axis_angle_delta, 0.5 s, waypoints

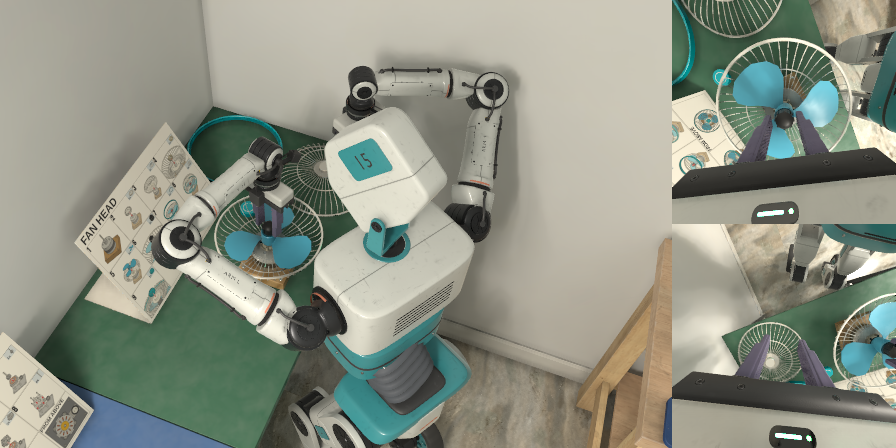R 388 -181 233, 0 0 -100, -4 100 0, 52. L 383 95 170, 0 0 -100, -97 -22 0, 45. Base. Camera -561 710 1622, 46 -41 -79, -62 -79 5

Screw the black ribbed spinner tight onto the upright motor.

right position: 0.0 0.0 0.0
left position: 0.0 0.0 0.1; rotation: 0.00 0.00 1.00 58.8
base: 0.0 0.0 0.0
